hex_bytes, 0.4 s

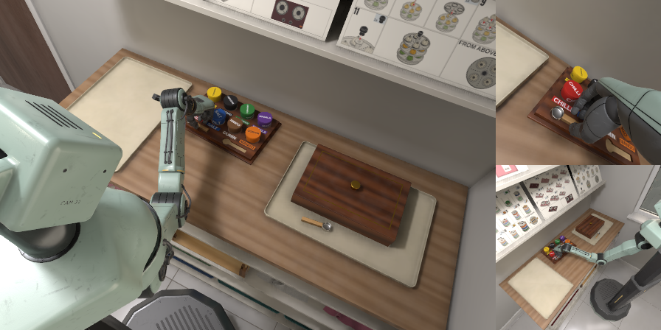R -134 1025 873, 0 100 0, 57 0 82, 19, tips 19 37 149, 31 74 150, 8 76 150, -14 51 67. Base. Camera 1075, 4 83 55, 100 -5 0

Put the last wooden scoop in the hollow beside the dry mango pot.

8027FB5ED800800800D868008008008008008008037F08008077F5862800800800
